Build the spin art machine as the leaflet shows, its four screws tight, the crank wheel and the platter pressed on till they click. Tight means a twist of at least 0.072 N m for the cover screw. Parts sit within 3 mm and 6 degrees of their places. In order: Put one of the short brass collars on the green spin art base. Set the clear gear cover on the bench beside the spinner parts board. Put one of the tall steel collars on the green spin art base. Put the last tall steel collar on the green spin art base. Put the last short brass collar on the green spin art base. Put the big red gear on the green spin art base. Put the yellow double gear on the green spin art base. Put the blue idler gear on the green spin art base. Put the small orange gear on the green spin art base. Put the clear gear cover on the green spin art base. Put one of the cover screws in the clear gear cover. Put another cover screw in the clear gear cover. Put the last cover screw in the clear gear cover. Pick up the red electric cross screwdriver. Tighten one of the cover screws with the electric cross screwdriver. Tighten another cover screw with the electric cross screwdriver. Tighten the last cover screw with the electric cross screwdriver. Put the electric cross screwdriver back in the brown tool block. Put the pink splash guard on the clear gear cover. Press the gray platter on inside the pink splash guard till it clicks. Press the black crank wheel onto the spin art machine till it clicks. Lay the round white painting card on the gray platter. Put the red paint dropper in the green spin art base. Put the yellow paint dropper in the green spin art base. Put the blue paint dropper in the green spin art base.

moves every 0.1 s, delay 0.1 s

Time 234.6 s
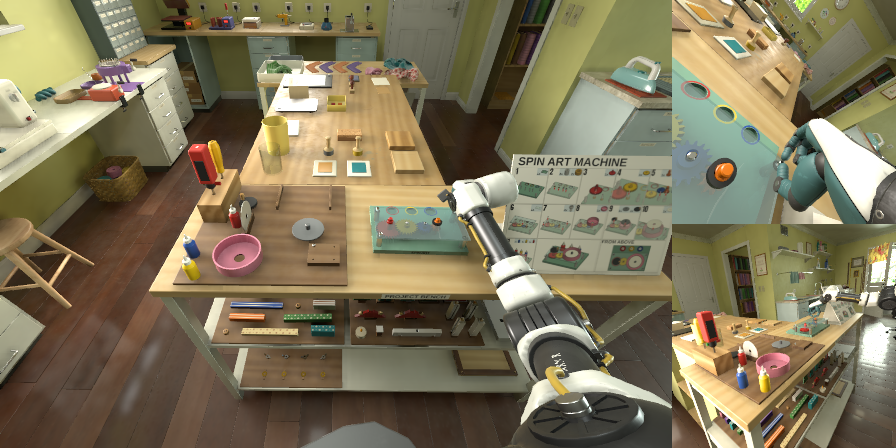C543 R591640411511598518500482598000t517534606i519554607m507543571r490541564l479539557e581606298 E477542

Rt500497500i499509500m500500502
Rr500500502l500500501
Rm499500502l500500501
hold
hold
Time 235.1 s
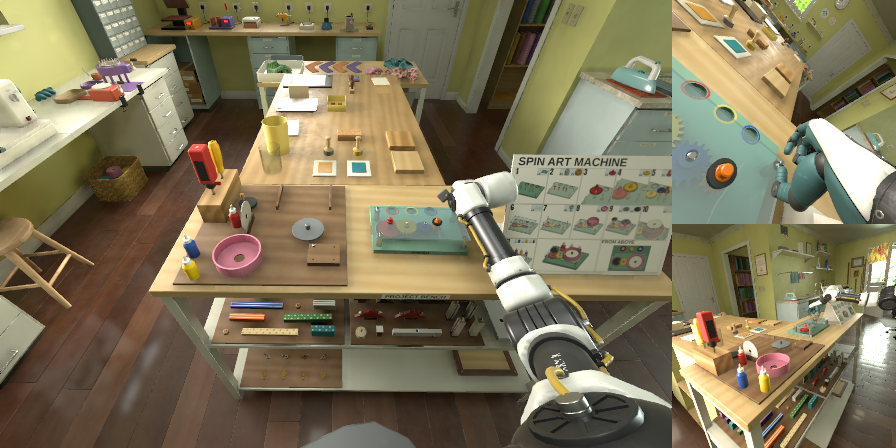C543 R591640411511598518500482598009t517530606i518564607m506543574r490541566l478539559e581606298 E477542

R490485496500498500500
R479473493499496500500
R464477489498494500500
R451491486497492501500
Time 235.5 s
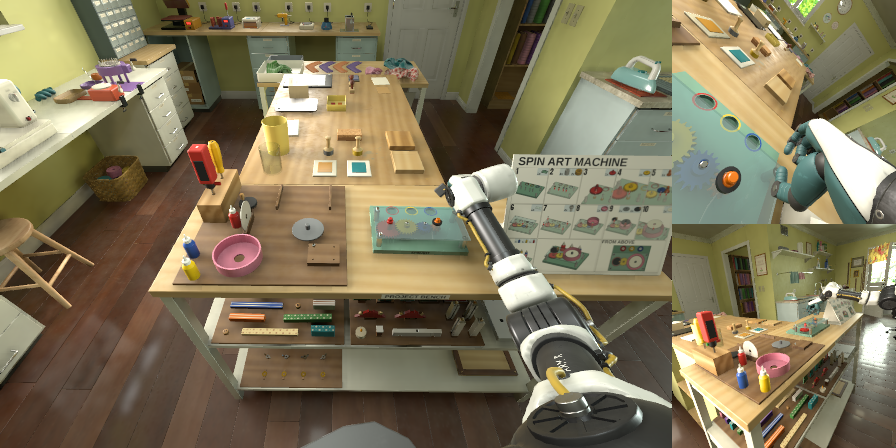C543 R585633409511598518496483598009t517530606i518564607m506543574r490541566l478539559e582606298 E477542

R443499485497491501500
R443499485497491501500
R443499485497491501500
R444499485497490501500
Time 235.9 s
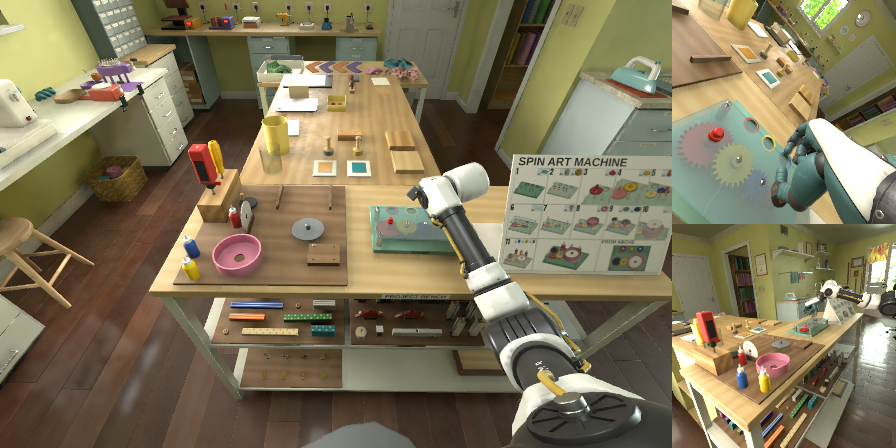C543 R563633404508599515484487598009t517530606i518564607m506543574r490541566l478539559e575612297 E477542

R444499485497490501500
R444498485497490502500
R444498486496491502500
R444499485496491501500
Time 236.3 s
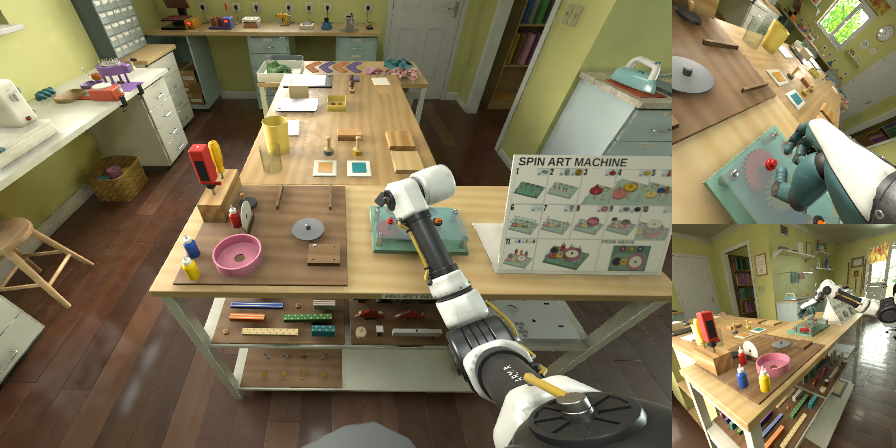C543 R539633398504599511470490595009t517530606i518564607m506543574r490541566l478539559e561618297 E477542

R444498485497491501500
R443499485497490501500
R444498485497490501500
R444499484497491501500
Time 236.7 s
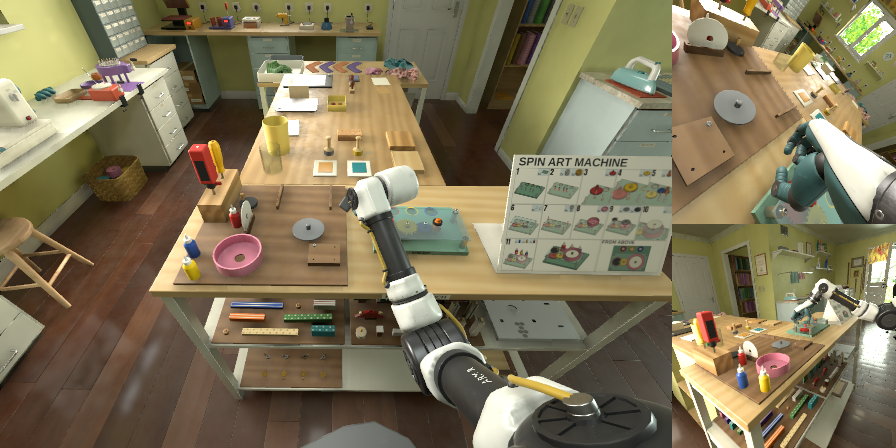C543 R516633392501600507458494591009t517530606i518564607m506543574r490541566l478539559e543621298 E477542

R444499485497491501500
R446501486497491501500
R457508489498493501500
R470518491498495501500
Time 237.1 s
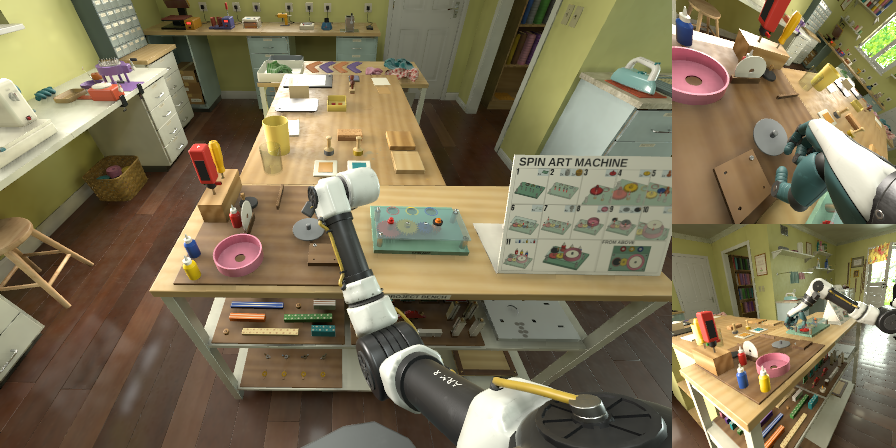C543 R493634387499600503447497585009t517530606i518564607m506543574r490541566l478539559e524620296 E477542

R486522495
R496520497500499500500
R500512498
hold
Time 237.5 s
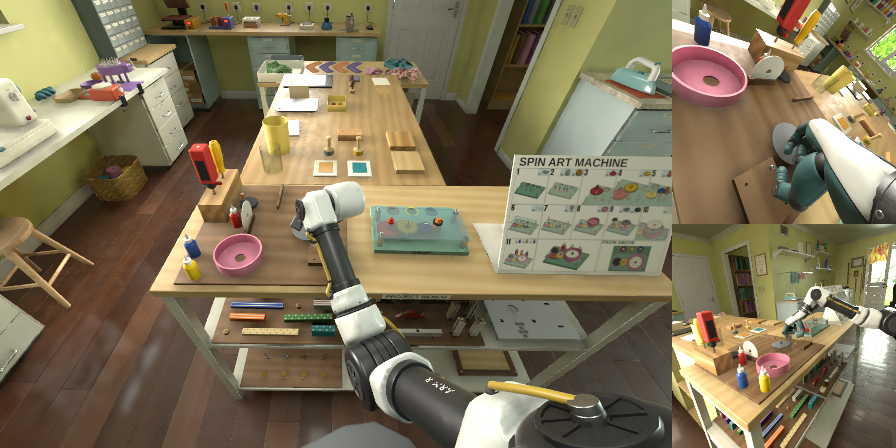C543 R488643385499600501444498583009t517530606i518564607m506543574r490541566l478539559e519621293 E477542

hold
R499498499
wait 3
R499504499
R499510498
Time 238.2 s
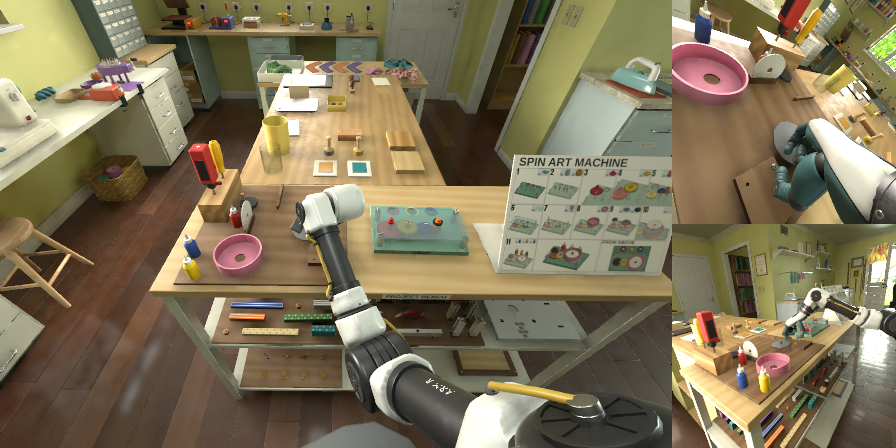C543 R488644385499600502444498583009t517530606i518564607m506543574r490541566l478539559e519621292 E477542

R499512498
R500509498
R500504499
hold
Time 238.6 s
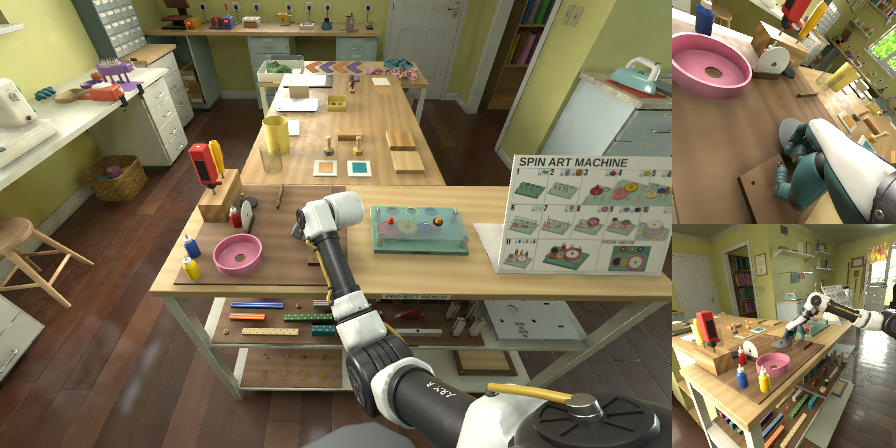C543 R488649385499600502444498583009t517530606i518564607m506543574r490541566l478539559e520622291 E477542

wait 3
R499499498
R499500498
R499501498
R500501499
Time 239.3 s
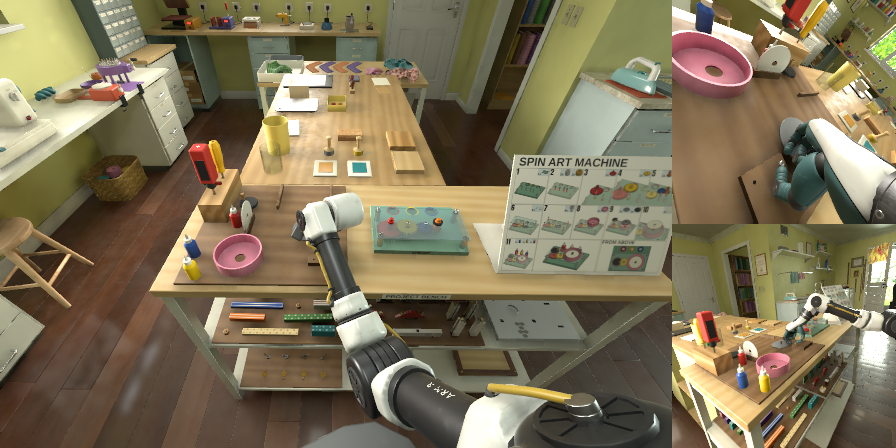C543 R488649385499600502444498583009t517530606i518564607m506543574r490541566l478539559e520623291 E477542

hold
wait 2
Rt500505500i500495500
hold
Ri500495500
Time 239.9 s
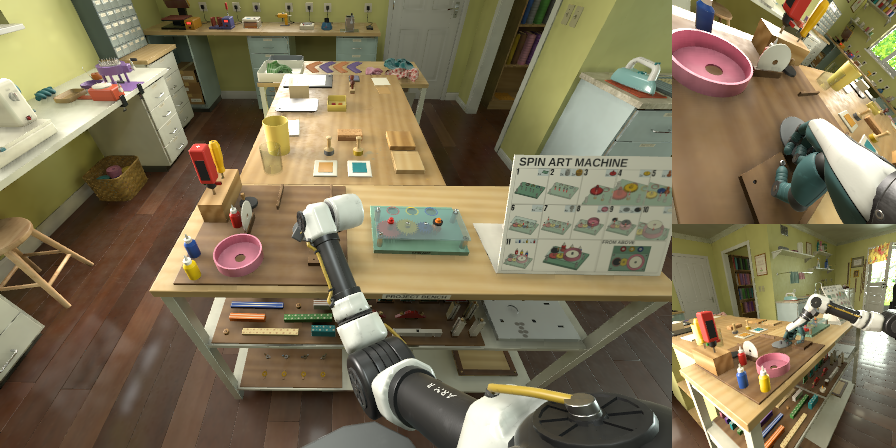C543 R488650385499600502444498583008t517531606i518564608m506543574r490541566l478539559e520623291 E477542

Ri500495500
Rt500501500i500495500
Rt500497500i500495500
Ri501495500
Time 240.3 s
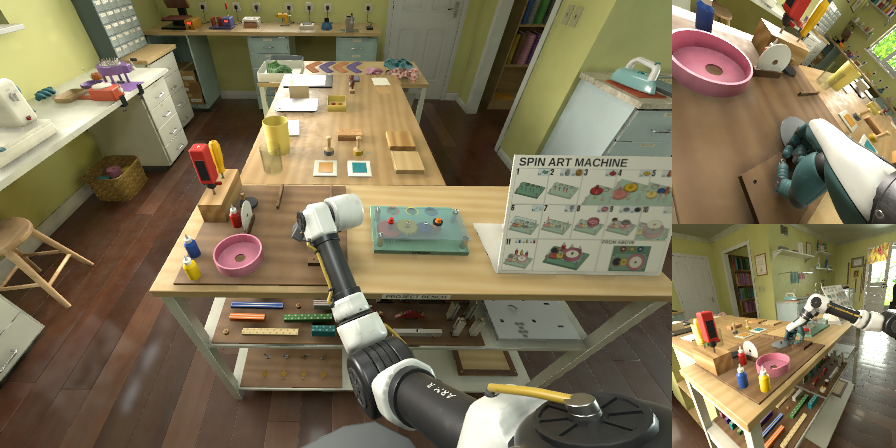C543 R488650385499600502444498583001t517535606i518557608m506543574r490541566l478539559e520623291 E477542

Ri501495500
Rt500502499i500499499m500501500
Rm500501499r500500499l501500499
Ri500500499m500500498r500500498
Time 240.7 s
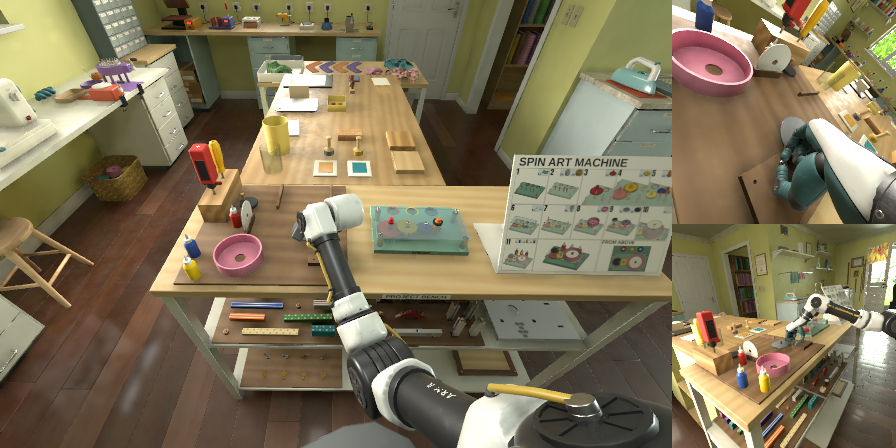C543 R488650385499600502444498583001t517532606i519553608m506543574r490541566l478539559e520623291 E477542

hold
Rl500501499
R499498498m500500499
R499496498t500501500
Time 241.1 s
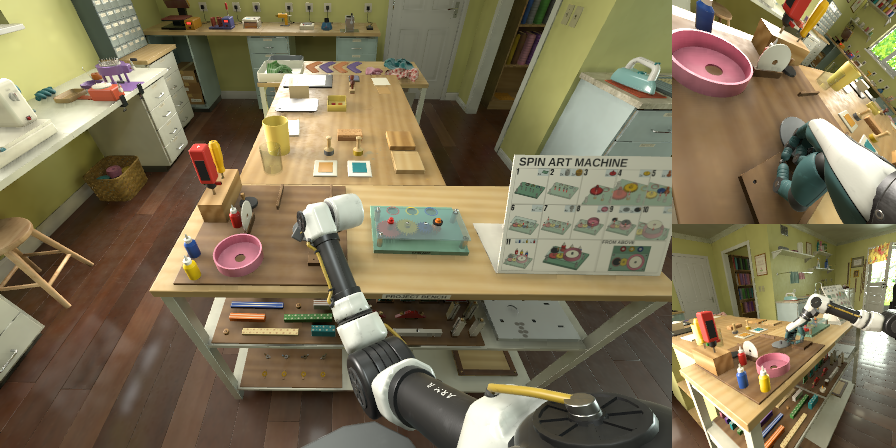C543 R488650385499600502444498583000t517534606i519554608m506543572r490541564l479539558e520623291 E477542

R499494498
R500493499
R500493499
Rt500501500i500499500
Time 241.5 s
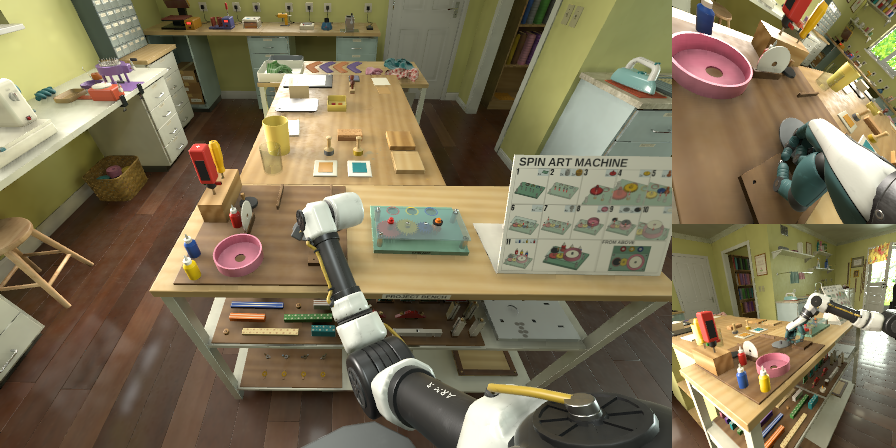C543 R488648385499600502444498583000t517534606i519554608m506543571r490541564l479540557e520623291 E477542

R499497499
hold
hold
R509488496500503500500i500498499
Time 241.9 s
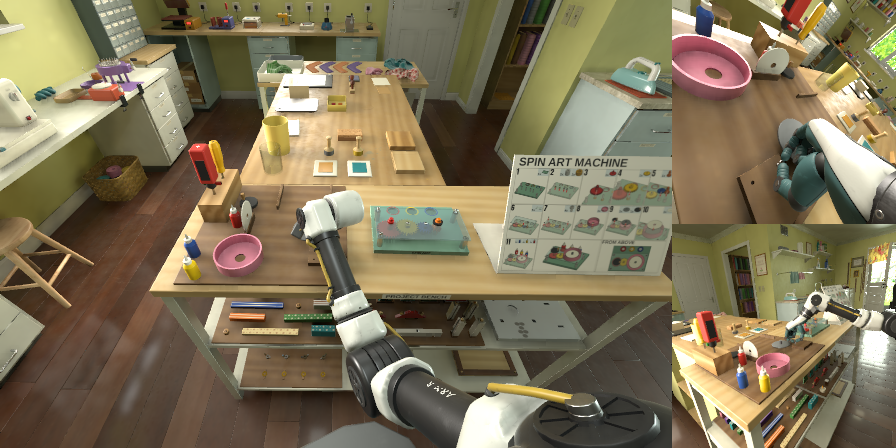C543 R488647385499600502444498583000t517535606i519553608m506543571r490541564l479540557e520622291 E477542

R521478494500507500500
R536480490500512500500t500502499
R546488488500516500500
R551492486500517500500
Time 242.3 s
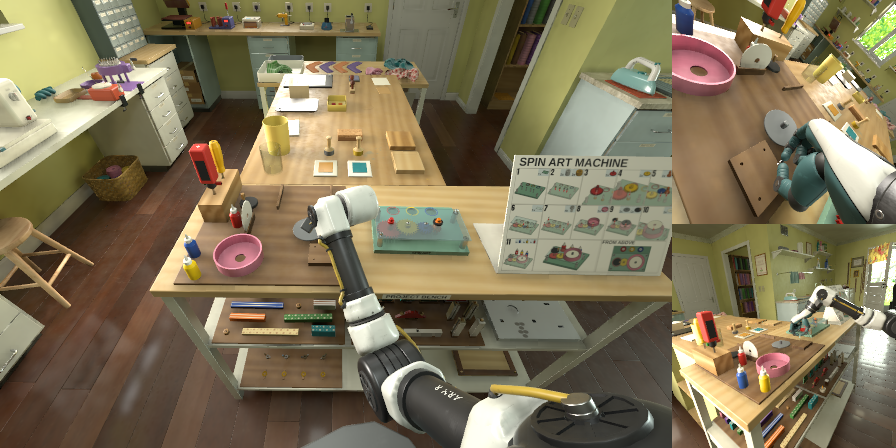C543 R499641382499600502455498589000t517535606i519553608m506543571r490541564l479540557e525624290 E477542

R552492487500517500500
R552492486500518500500
R551492487499518499500
R552492488499518499500
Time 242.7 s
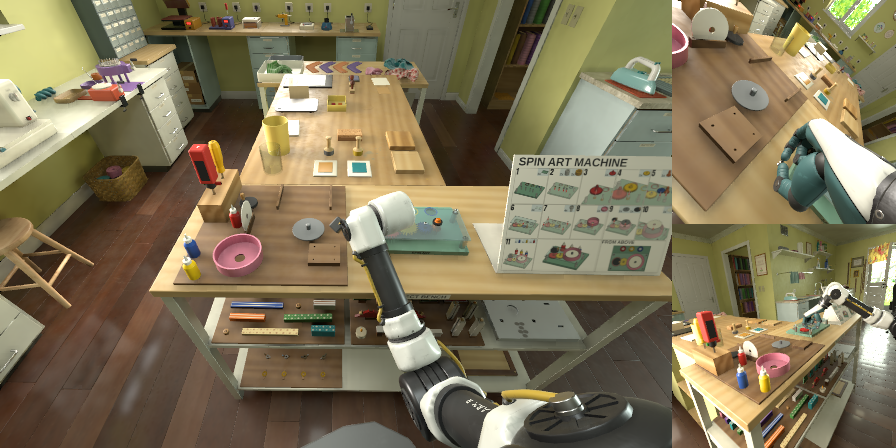C543 R521639377499600503479497598000t517535606i519553608m506543571r490541564l479540557e541629285 E477542

R552492491500517500500
R552492496500517500500
R552491501500518499500
R552491506500518499500
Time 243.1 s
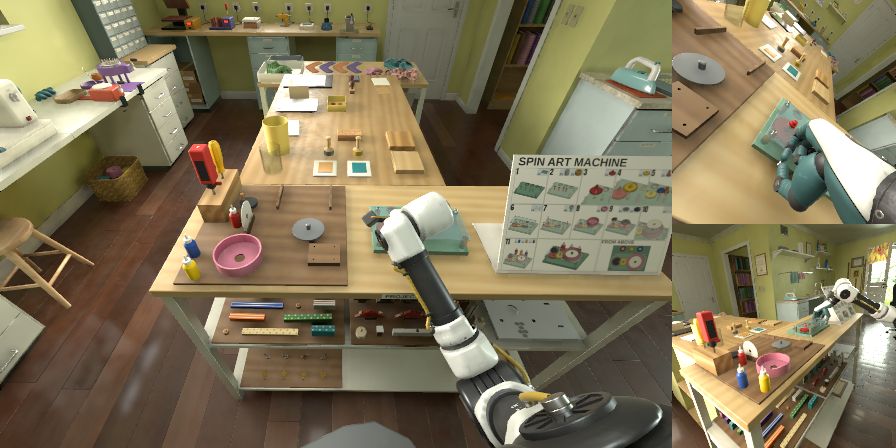C543 R543636374500600502505498600000t517535606i519553608m506543571r490541564l479540557e563627282 E477542

R551492510500518500500
R552492512500518500500
R551492512500517500500
R551492512500517499500
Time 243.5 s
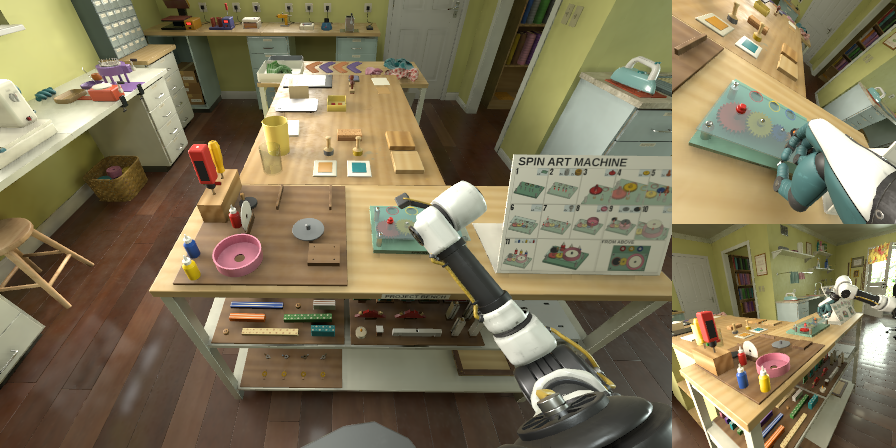C543 R565633378500600502530498595000t517535606i519553608m506543571r490541564l479540557e583616283 E477542

R551492513500518499500
R548493512500517500500
R542496510500515500500
R525506505500509499500
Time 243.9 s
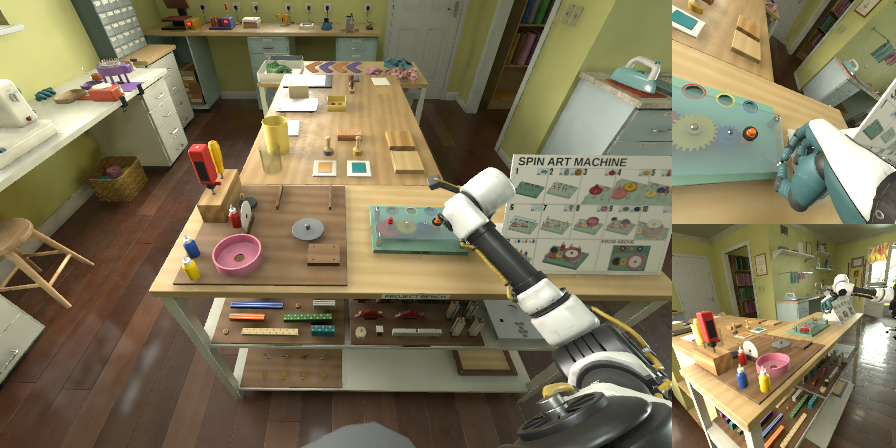C543 R586631384501600501552499585000t517535606i519553608m506543571r490541564l479540557e594605286 E477542

R509514502
R500512499
hold
R499499499501500500500
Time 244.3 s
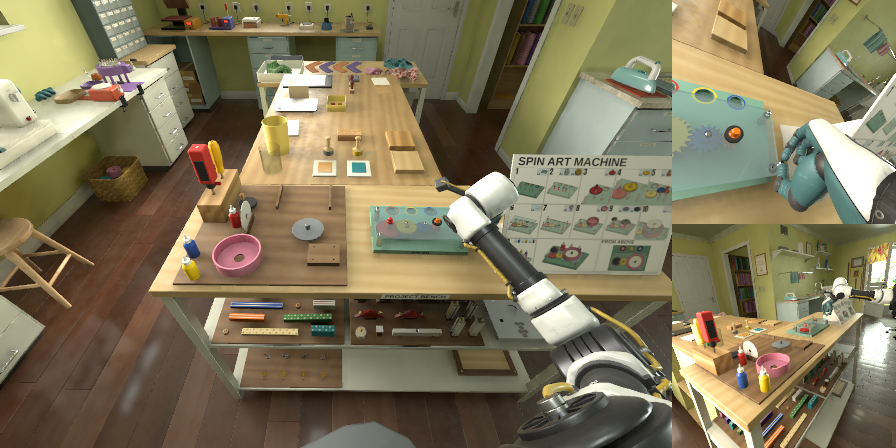C543 R590636384501600501557498582000t517535606i519553608m506543571r490541564l479540557e593605286 E477542

hold
R499498499
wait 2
R499500499
R499503499
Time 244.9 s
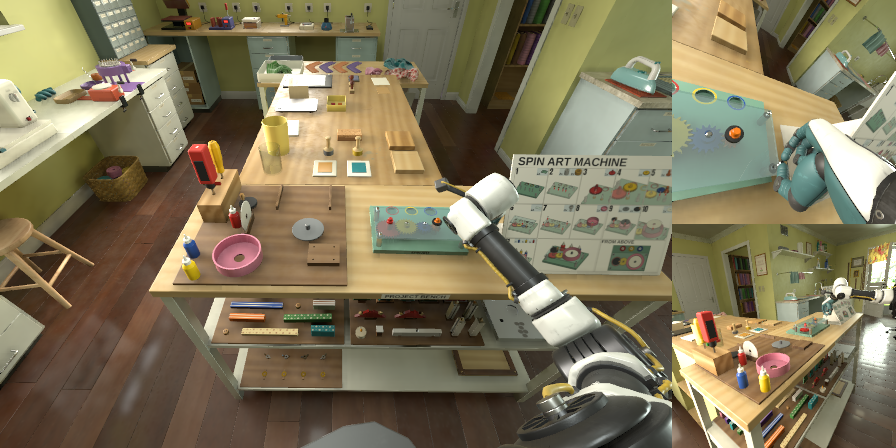C543 R590636385501600502557498582000t517535606i519553608m506543571r490541564l479540557e594605285 E477542

R499505499
R498504499
hold
R499499499
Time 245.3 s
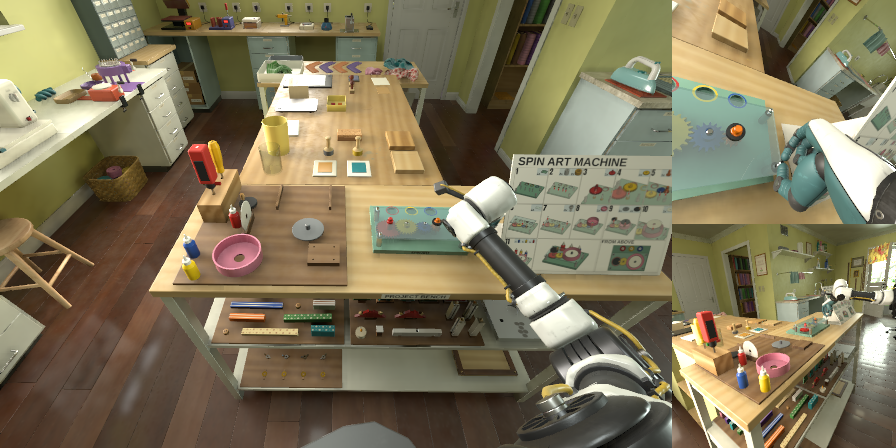C543 R590638384501600502557498582000t517535606i519553608m506543571r490541564l479540557e593606285 E477542

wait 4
R500499499
hold
hold
R499498499
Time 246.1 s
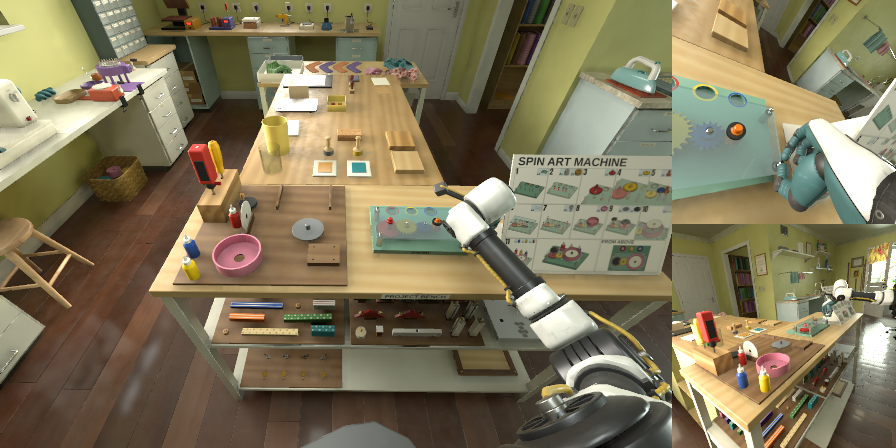C543 R590638384501600502557498582000t517535606i519553608m506543571r490541564l479540557e593606285 E477542

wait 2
R499500499
R499501499
R499503499
R499503499
hold
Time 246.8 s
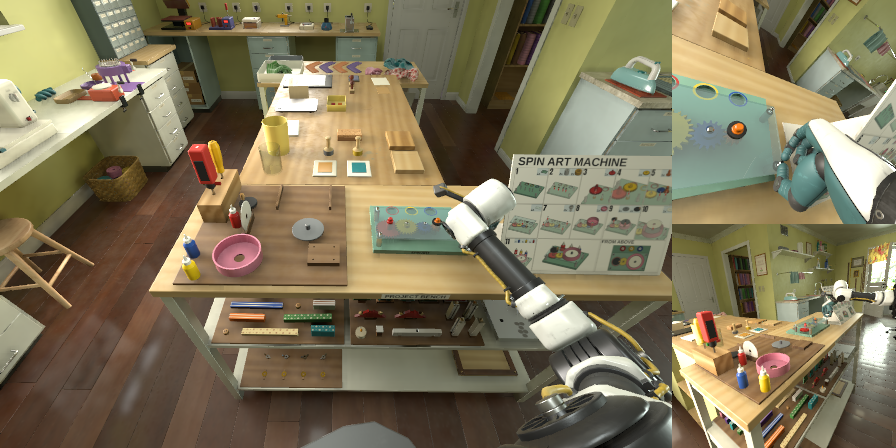C543 R590639384501600502557498582000t517535606i519553608m506543571r490541564l479540557e593607285 E477542

hold
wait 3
R498499500
hold
hold
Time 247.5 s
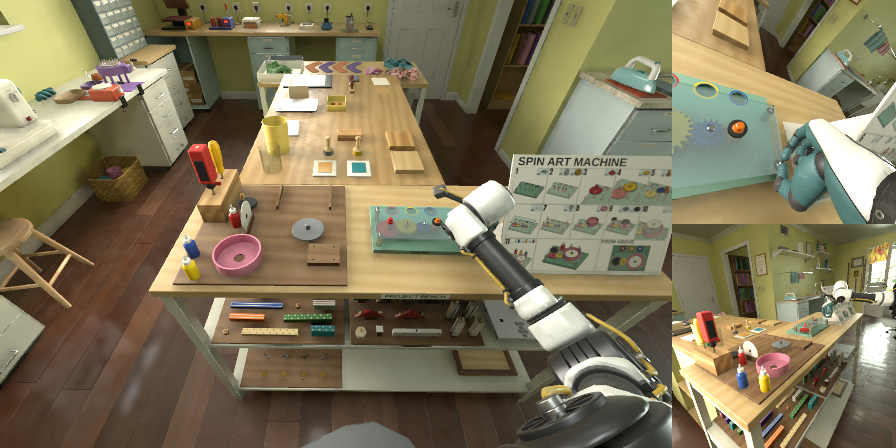C543 R590640384501600502557498582000t517535606i519554608m506543571r490541564l479540557e592607285 E477542

hold
Rt500501500i500499500
Rt501500500i500499500
Rt500498500i500502500
Rt500495500i499505499
Rt500493501i499511499m500500501r500500501
Rt501497500i499509500m500500502l500500501
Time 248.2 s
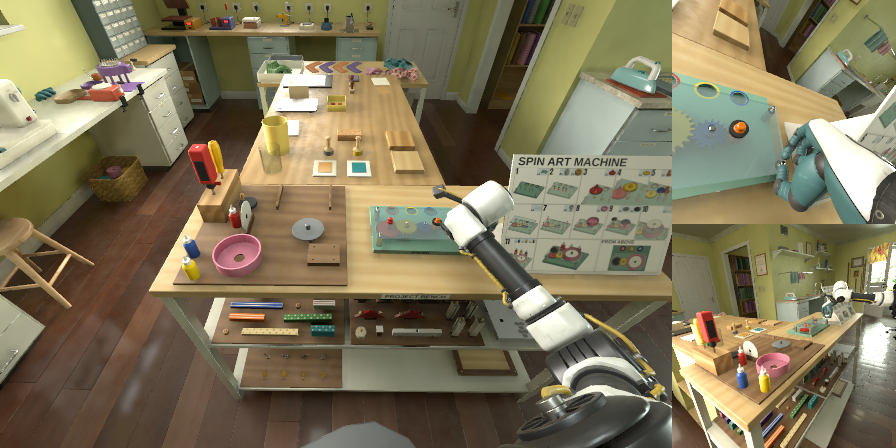C543 R590640384501600502557498582004t517531606i518557608m506543571r490541564l479540557e592607285 E477542

Rm500500502r500500502
Rm500500502
Rl500499501
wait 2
R492483501500499500500
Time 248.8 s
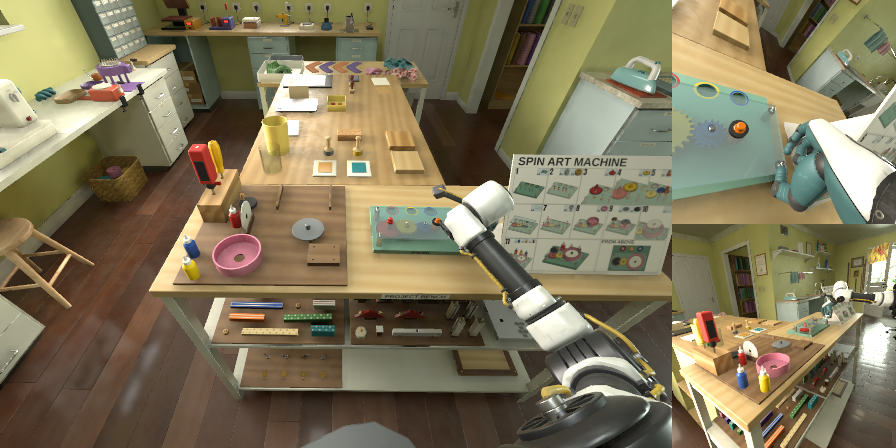C543 R590640384501600502557498582009t518529606i518565608m506543574r490541566l478539559e592607285 E477542

R481468503500498500500
R466467508500497500500
R453478511499495500500
R447484513499494500500
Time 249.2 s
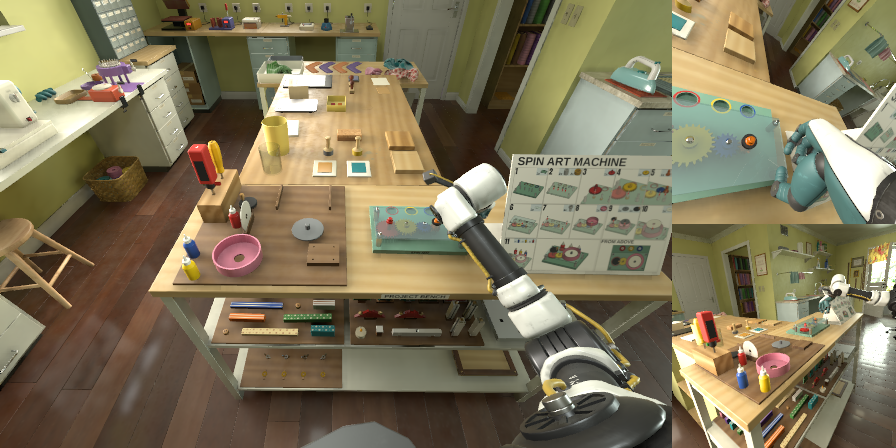C543 R580630387501600502554498584009t518529606i518565608m506543574r490541566l478539559e587609290 E477542

R447484512500495500500
R448484512500495500500
R451484511500495500500
R469489506
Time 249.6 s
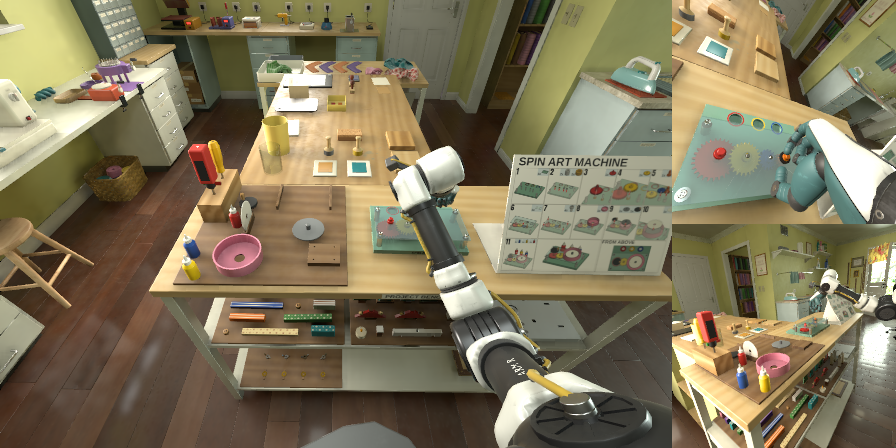C543 R559624392500600501547499588009t518529606i518565608m506543574r490541566l478539559e563615300 E477542

R488495501
hold
hold
hold
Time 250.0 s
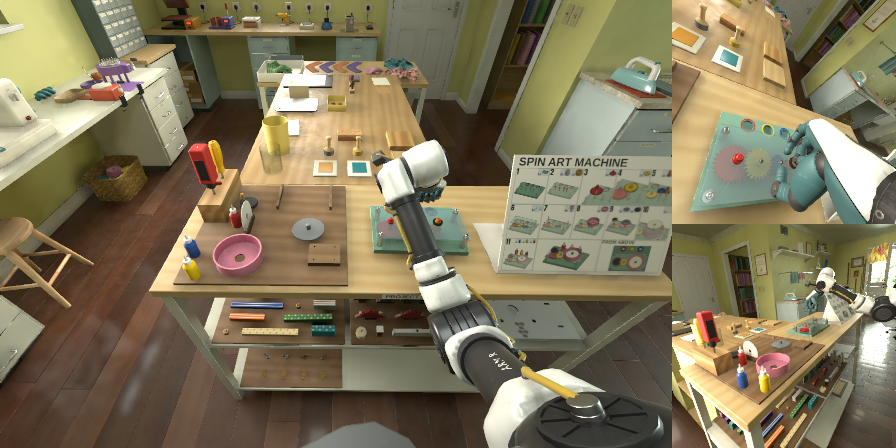C543 R554623394500600501546499589009t518529606i518565608m506543574r490541566l478539559e554615303 E477542

hold
Rt500498504i499503505m500500504
Rt500487514i499516515m499505523
Rt501472518i501530517m498528544
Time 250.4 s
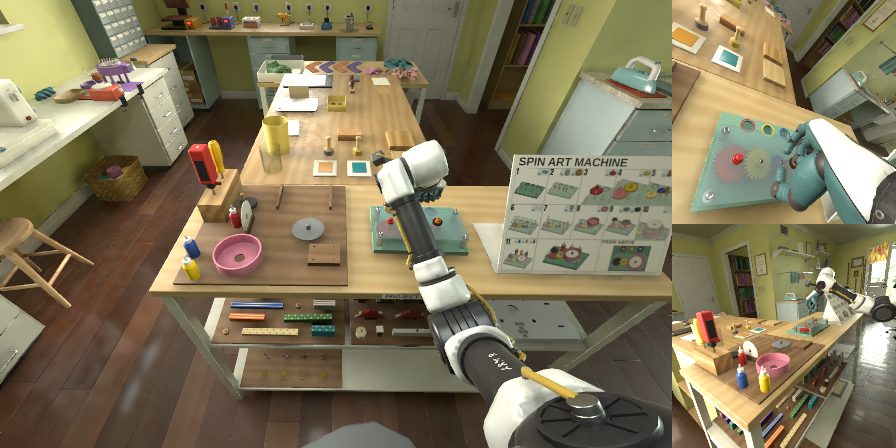C543 R554623394500600501546499589012t518528609i517567612m506543577r490541566l478539559e554615303 E477542

Rt500468512i504533509m499552543
Rt499474503i506522501m501551525
Rt497486499i506510498m502535506
Rt497493498m502517500
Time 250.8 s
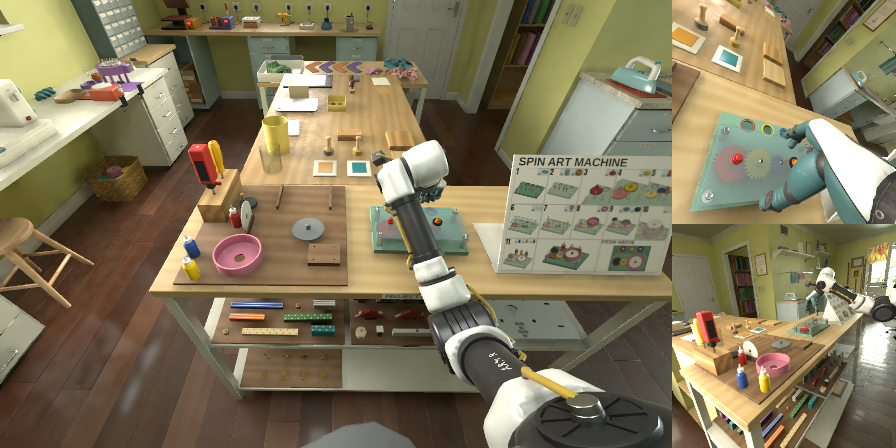C543 R554623394500600501546499589092t517492624i521604625m505595626r490541566l478539559e554615303 E477542

hold
Rm500503500
Rt500499500i500503499
B504503504
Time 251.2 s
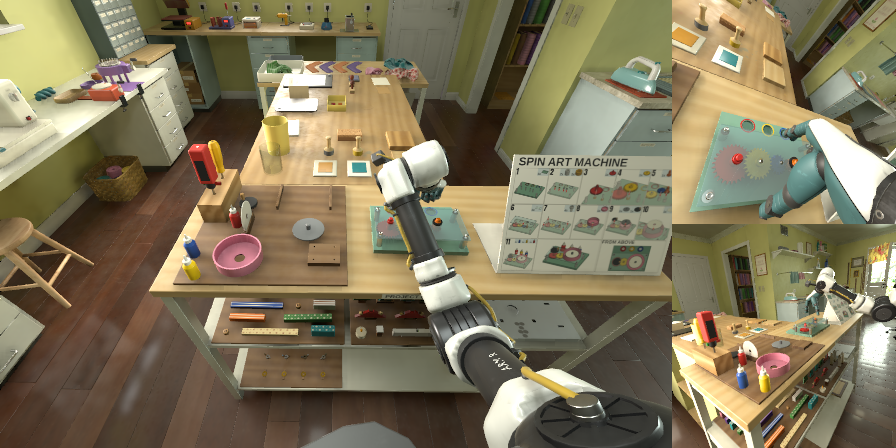C543 R554623394500600501546499589096t515488623i524603625m506606625r490541566l478539559e554615303 E477542

B513509511
B523515519
B531521525
B537526531
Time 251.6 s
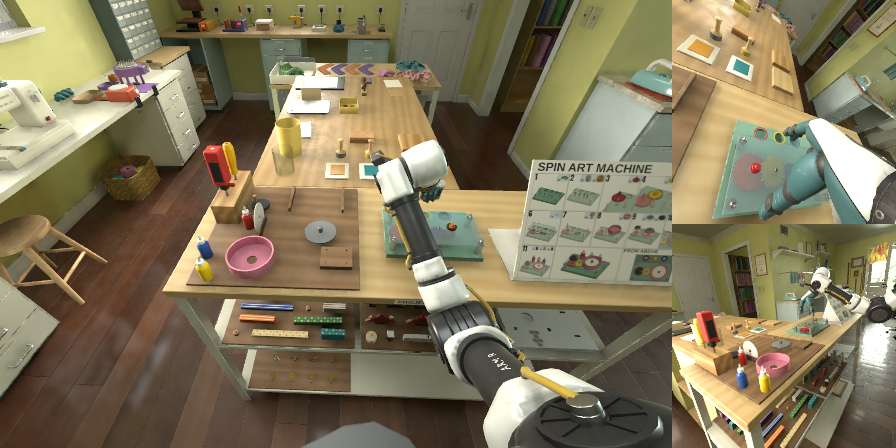C543 R552622394500600502546499589096t515488623i524606624m506607625r490541566l478539559e554615303 E477542

B541528534
B542529535
B539528533
B535524529
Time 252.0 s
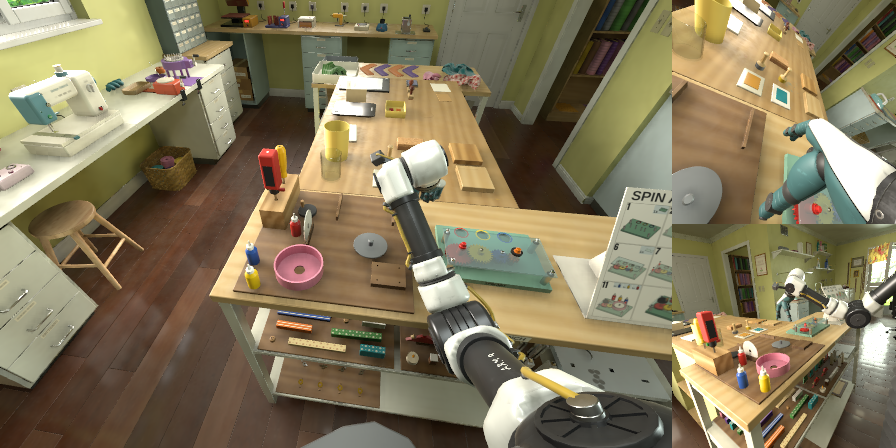C543 R553623393501600501546499589096t515488623i524606624m506607625r490541566l478539559e557615300 E477542

B530520525
B521515518
R501498498500499500500 B511508510
hold
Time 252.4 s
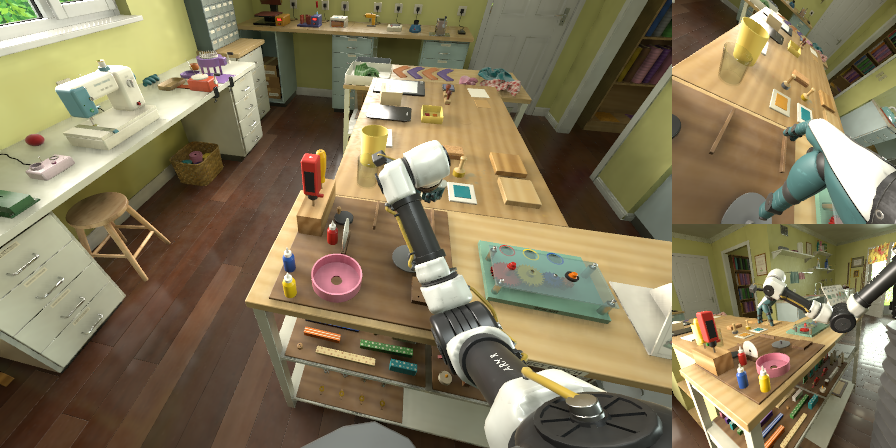C544 R555623393501600501546499589096t515488623i524606624m506607625r490541566l478539559e557615301 E477542

hold
hold
hold
hold
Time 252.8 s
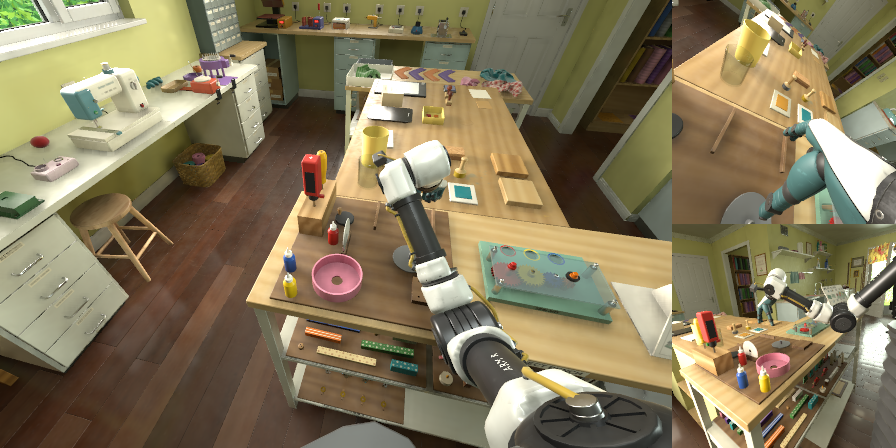C543 R554622394500600501545499589096t515488623i524606624m506607625r490541566l478539559e554615303 E477542

hold
hold
hold
hold
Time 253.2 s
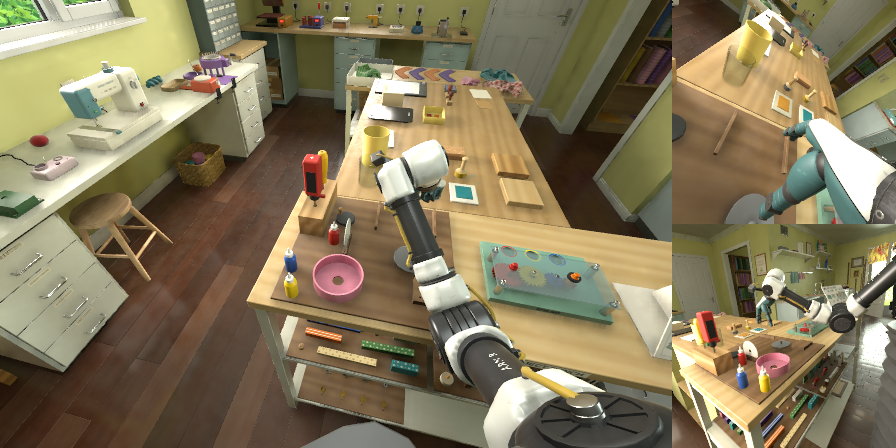C543 R554623394501600501545499589096t515488623i524606624m506607625r490541566l478539559e554615303 E477542

hold
R480489504500498500500t500505501i500495501m500494500
R461480508500496500500t500511501i500488501m500488500
R451475510500495500500t500512501i500488501m500488500
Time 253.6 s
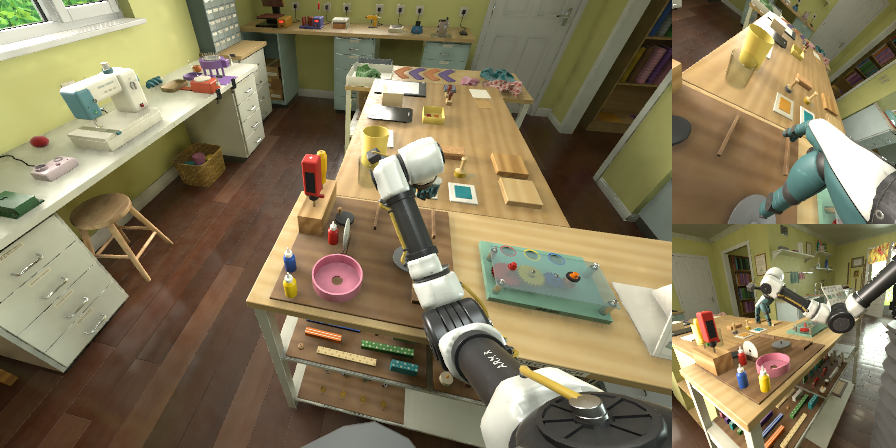C543 R548620395500600501544499590096t515491624i524601626m506603625r490541566l478539559e550615304 E477542

R452476510500495500500t500513500i500492499m500488500
R454476511500496500500t500505500i500494499m500495500
R455476510500496500500t500505500i500497500m500495500
R454476510500495500500t500504500i500501500m500499500
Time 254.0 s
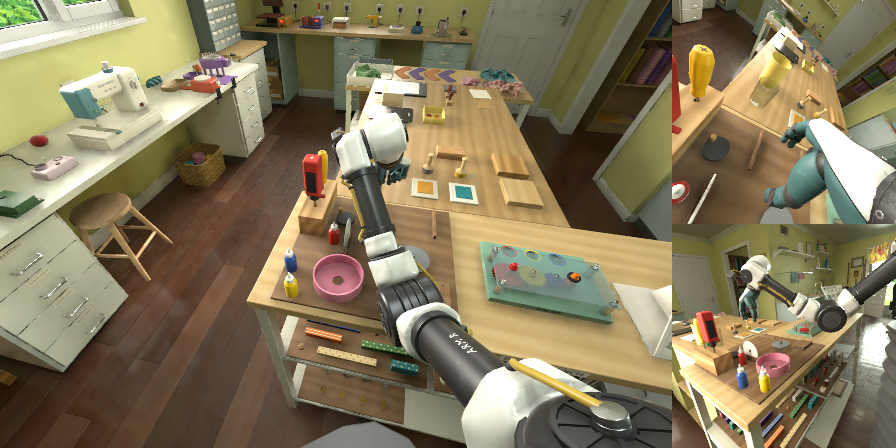C543 R530611400500600501538499593071t515504624i524589625m506590625r490541566l478539559e532608311 E477542

R453476510500495500500t500511500i500498500m500496499r500500499l500500499
R452475510500495500500t500503500i500498500m500498500r499500500l501500500
R454476510500495500500t500497500m500499500
R454476510500495500500l500500501
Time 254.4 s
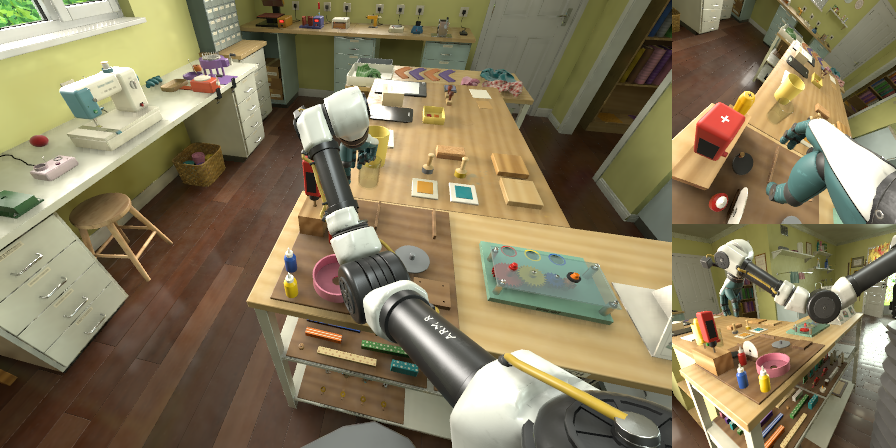C543 R510601405500600500531500595061t515511624i524588626m506587625r490540566l479539559e516597315 E477542

R455477510501496500500
R459478509501496501500t500499500
R465481507500497501500
R477487504500498500500
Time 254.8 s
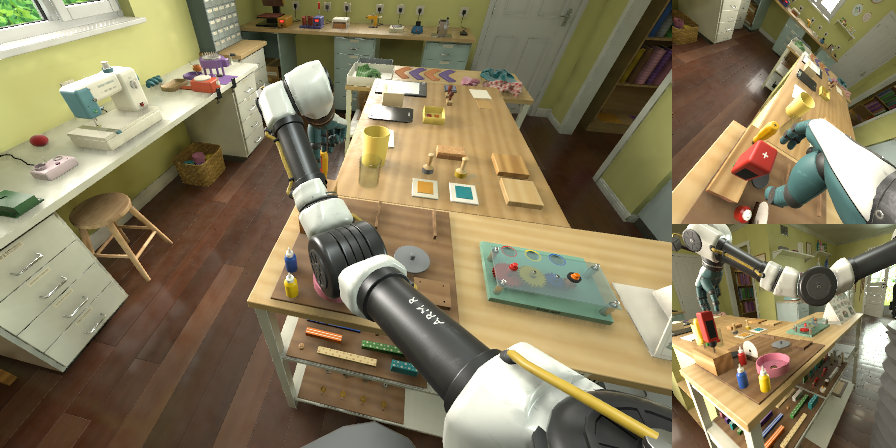C543 R493593410500600500525500597066t515506624i524587626m506587625r490540566l478539560e506583317 E477542

R488493501
R493496500501499500500
R495495500
R496496499
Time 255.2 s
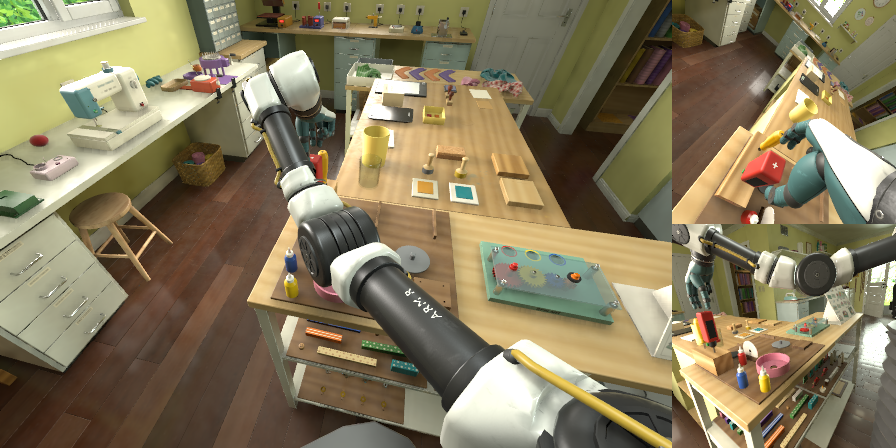C543 R487590411500600500524500597066t515506624i524587626m506587625r490540566l478539560e502577318 E477542

hold
hold
hold
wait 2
R501511498500499501500
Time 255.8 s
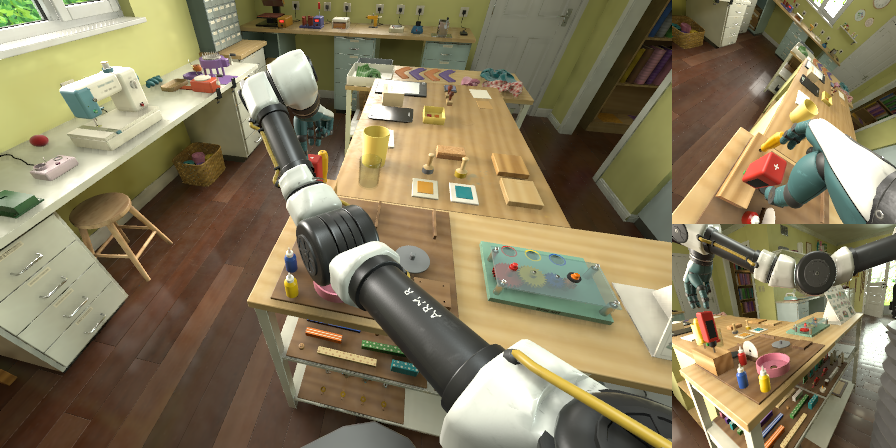C543 R487590411500600500523500597066t515506624i524587626m506587625r490540566l478539560e502576318 E477542

R502524498
R502532499499499500500
R500531499
R499529498
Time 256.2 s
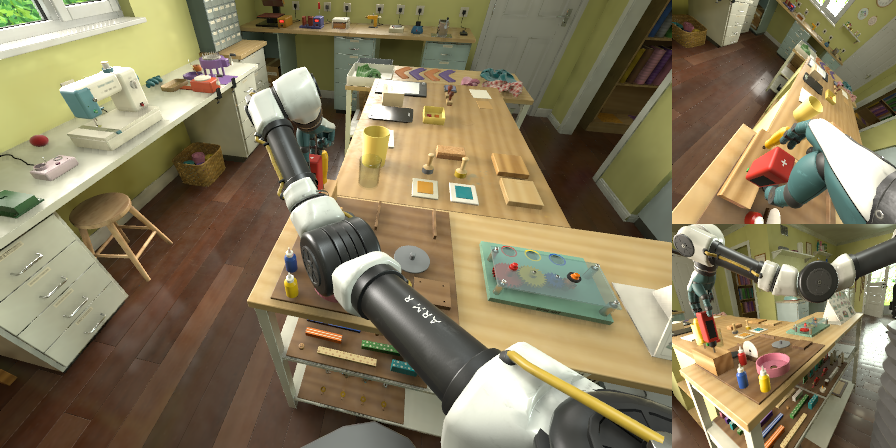C543 R487598411500600500522500597066t515506624i524587626m506587625r490540566l478539560e503582317 E477542

R499523498
R499512498
Rr501500500
hold
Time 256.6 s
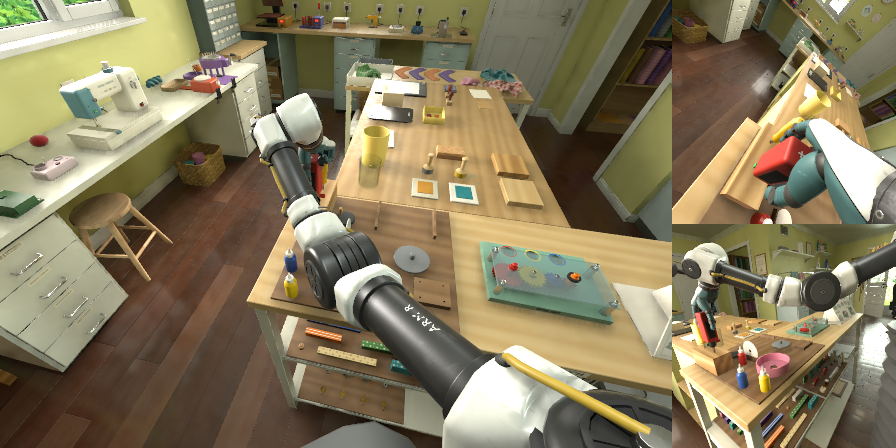C543 R487609411500600499522501598066t515506624i524587626m506587625r490540566l478539560e504587315 E477542

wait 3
Rr500499501
R498498498
hold
hold
R499498499r499500500
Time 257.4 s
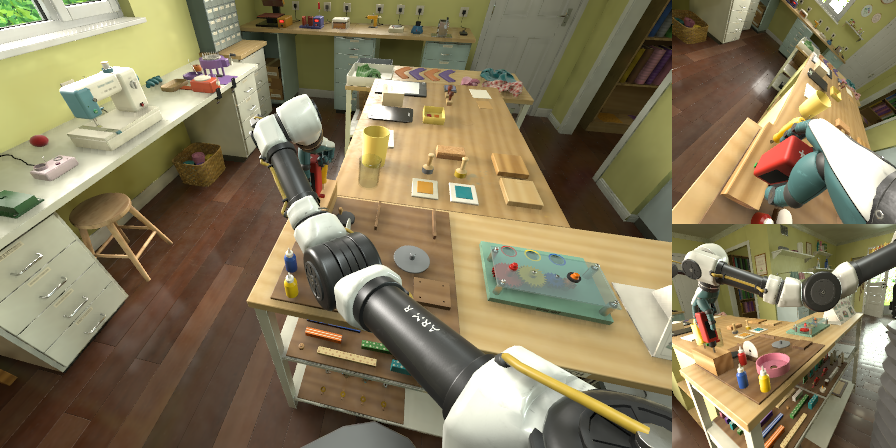C543 R487609411500600499522501598066t515506624i524587626m506587625r490540567l478539560e504587315 E477542

hold
Rt500505500i500496500m500495500
hold
Ri500496500m500495500
